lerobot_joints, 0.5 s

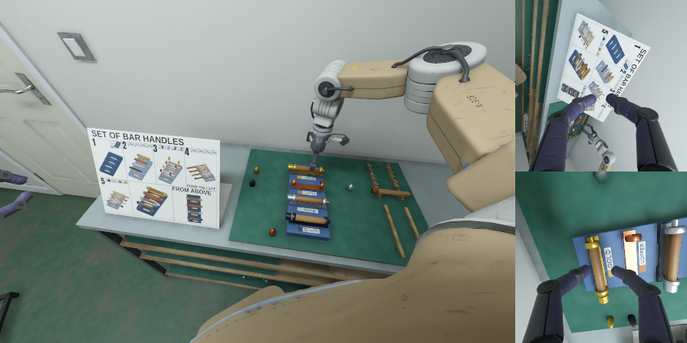R joints 97 44 -117 73 -73 10 -15, 431 -430 905, -3 -4 -100, -69 72 0, 30, tips 0 -23 146, 0 23 147. L joints 121 71 -108 119 -46 6 -46, 463 273 1130, 55 -51 -67, 77 0 64, 14, tips 0 16 146, 0 -15 147. Torso joints 544. Base. Head -26 49. Camera 90 -33 1411, 59 -29 -75, -44 -90 0
{"right_j1.pos": 97.3, "right_j2.pos": 44.3, "right_j3.pos": -116.7, "right_j4.pos": 73.0, "right_j5.pos": -72.8, "right_j6.pos": 9.9, "right_j7.pos": -14.7, "right_grip.pos": 24, "right_thumb_x.pos": 0.0, "right_thumb_y.pos": -23.5, "right_thumb_z.pos": 145.7, "right_index_x.pos": 0.0, "right_index_y.pos": 23.1, "right_index_z.pos": 146.6, "left_j1.pos": 120.7, "left_j2.pos": 71.1, "left_j3.pos": -107.7, "left_j4.pos": 119.2, "left_j5.pos": -46.4, "left_j6.pos": 6.4, "left_j7.pos": -46.3, "left_grip.pos": 11, "left_thumb_x.pos": 0.0, "left_thumb_y.pos": 15.6, "left_thumb_z.pos": 145.8, "left_index_x.pos": 0.0, "left_index_y.pos": -14.8, "left_index_z.pos": 146.7, "t1.pos": 544.4, "forward.pos": 0.0, "left.pos": 0.0, "turn_left.pos": 0.0, "pan.pos": -25.9, "tilt.pos": 48.7}

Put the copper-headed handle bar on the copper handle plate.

{"right_j1.pos": 102.8, "right_j2.pos": 65.0, "right_j3.pos": -118.4, "right_j4.pos": 85.9, "right_j5.pos": -74.5, "right_j6.pos": 5.4, "right_j7.pos": -28.2, "right_grip.pos": 24, "right_thumb_x.pos": 0.0, "right_thumb_y.pos": -23.5, "right_thumb_z.pos": 145.6, "right_index_x.pos": 0.0, "right_index_y.pos": 23.0, "right_index_z.pos": 146.7, "left_j1.pos": 120.7, "left_j2.pos": 71.1, "left_j3.pos": -107.7, "left_j4.pos": 119.2, "left_j5.pos": -46.3, "left_j6.pos": 6.4, "left_j7.pos": -46.4, "left_grip.pos": 11, "left_thumb_x.pos": 0.0, "left_thumb_y.pos": 15.7, "left_thumb_z.pos": 145.8, "left_index_x.pos": 0.0, "left_index_y.pos": -14.6, "left_index_z.pos": 146.9, "t1.pos": 544.5, "forward.pos": 0.0, "left.pos": 0.0, "turn_left.pos": 0.1, "pan.pos": -25.8, "tilt.pos": 48.7}
